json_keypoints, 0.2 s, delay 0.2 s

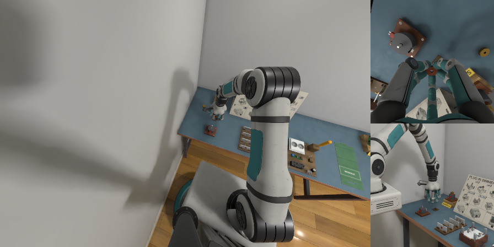R 562 246 927, 0 0 -100, 98 -21 0, 20, tips 0 -18 147, 16 -5 146, 11 14 147, -11 15 147, -19 -7 145. Base. Camera 3 217 1738, 44 21 -87, 43 -90 0
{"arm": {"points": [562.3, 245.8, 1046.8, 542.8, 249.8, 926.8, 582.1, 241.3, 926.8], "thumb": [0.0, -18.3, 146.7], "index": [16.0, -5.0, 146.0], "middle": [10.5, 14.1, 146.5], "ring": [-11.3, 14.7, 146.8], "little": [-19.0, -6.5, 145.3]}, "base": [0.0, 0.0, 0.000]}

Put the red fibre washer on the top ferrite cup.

{"arm": {"points": [552.0, 244.9, 1056.3, 539.3, 246.7, 936.3, 564.6, 242.2, 936.3], "thumb": [0.0, -9.3, 141.7], "index": [5.0, -4.0, 140.0], "middle": [1.5, 5.1, 139.5], "ring": [-3.2, 4.1, 139.9], "little": [-11.0, -1.5, 141.3]}, "base": [-0.1, 0.0, 0.000]}
